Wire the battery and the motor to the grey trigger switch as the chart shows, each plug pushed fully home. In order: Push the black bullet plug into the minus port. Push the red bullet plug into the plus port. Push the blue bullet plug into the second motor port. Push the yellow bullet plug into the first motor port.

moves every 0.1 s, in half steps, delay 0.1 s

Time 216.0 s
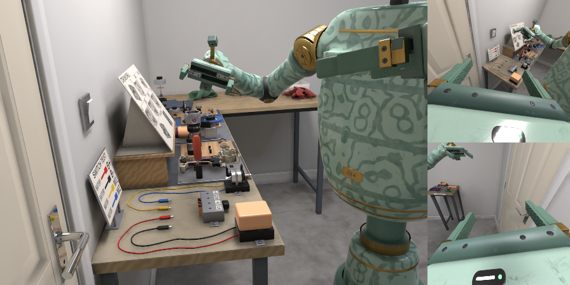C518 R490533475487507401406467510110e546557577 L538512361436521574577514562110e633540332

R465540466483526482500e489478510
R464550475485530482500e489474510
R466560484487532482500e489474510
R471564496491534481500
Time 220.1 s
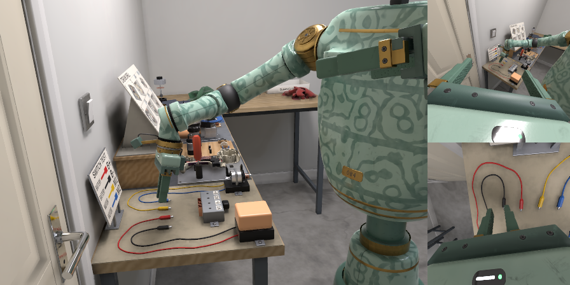C518 R457610470484598486474509596024e507556537 L538512361436521574577514562110e633540332

R496540499516512466500
R498538498516512468500
R498536500516512468500
R498528500514510472500
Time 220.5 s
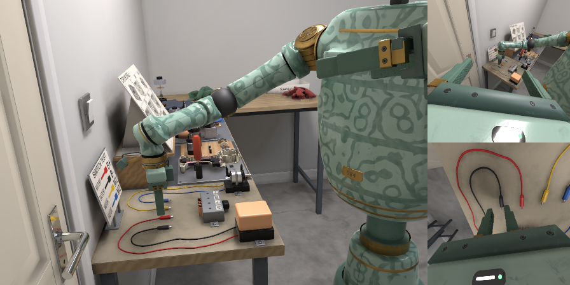C518 R456617470505600496483504599024e504556526 L538512361436521574577514562110e633540332

R500518502511508476500
R500508502506506485500
R500504502503502494500
hold
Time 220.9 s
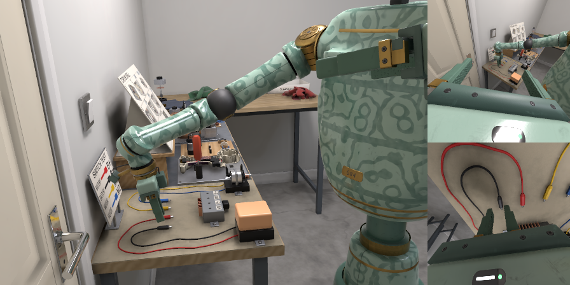C518 R456621470521598502489501599024e502554512 L538512361436521574577514562110e633540332

hold
hold
R501510504500502500500
R499520508500504500500
R499528508
